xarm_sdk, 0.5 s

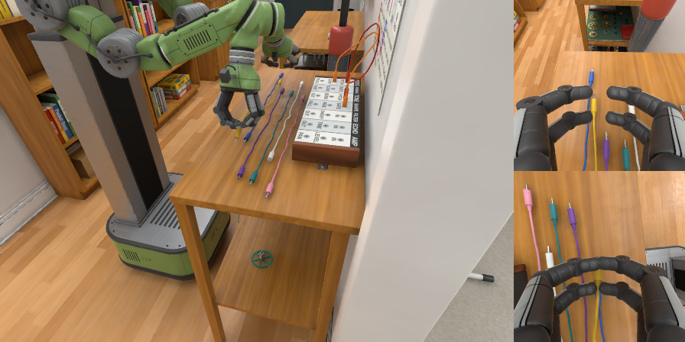R 448 -204 819, -3 -36 -93, -100 9 0, 0, tips 18 -5 131, 18 4 131, -18 7 131, -18 -11 131. L 468 224 848, -1 74 -67, 100 1 -1, 15, tips 18 16 131, 18 -16 130, -18 -16 131, -18 16 131. Base. Camera 689 -800 1183, -25 75 -61, 96 28 -4
right.set_servo_cartesian([448.0, -203.9, 818.9, 179.8, -21.2, -94.9])
right.set_gripper_position(0)
right.move_thumb(17.9, -4.8, 130.6)
right.move_index(18.4, 4.3, 131.3)
right.move_middle(-18.4, 6.5, 130.8)
right.move_ring(-18.4, -11.3, 131.0)
left.set_servo_cartesian([468.1, 224.2, 847.6, -179.2, -47.9, 90.0])
left.set_gripper_position(103)
left.move_thumb(18.4, 15.6, 130.8)
left.move_index(18.4, -15.7, 130.5)
left.move_middle(-18.4, -15.8, 130.9)
left.move_ring(-18.4, 16.3, 130.6)
base.move(0.0, 0.0, 0.0)

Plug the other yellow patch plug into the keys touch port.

right.set_servo_cartesian([447.7, -202.8, 820.5, 179.8, -20.1, -94.9])
right.move_thumb(18.8, 14.1, 115.0)
right.move_index(18.4, -25.6, 105.4)
right.move_middle(-18.4, -20.6, 108.0)
right.move_ring(-18.4, 16.5, 108.2)
left.set_servo_cartesian([467.5, 222.4, 846.7, -179.3, -57.9, 89.6])
left.set_gripper_position(101)
left.move_index(18.4, -15.8, 130.4)
left.move_middle(-18.4, -15.7, 131.0)
left.move_ring(-18.4, 16.1, 131.2)
